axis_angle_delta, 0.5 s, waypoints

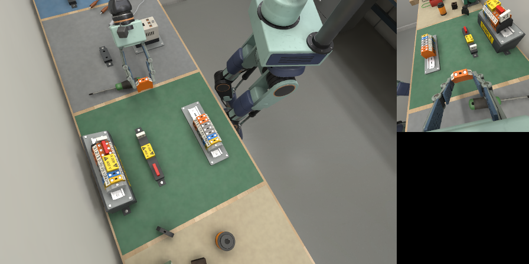R 510 165 107, -19 59 -79, 95 32 1, 55. Base. Camera 422 662 803, -12 -38 -92, -99 9 9

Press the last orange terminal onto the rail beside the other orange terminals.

position: -15.5 7.3 0.2; rotation: -0.11 0.26 0.96 1.9; gripper: 4.3
base: 0.0 0.0 0.0
